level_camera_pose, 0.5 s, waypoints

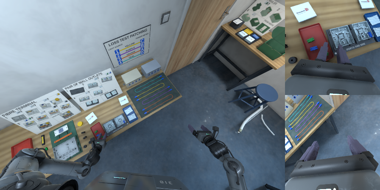R 401 774 44, -8 77 64, 99 14 -5, 94. L -343 926 -14, -4 73 68, 100 0 7, 32. Base. Camera 994, 0 93 36, 100 0 0
R600693261492577564599514495094 L414732247496573568600500507032 B500500500

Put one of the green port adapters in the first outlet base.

L409735243482573566596500527032
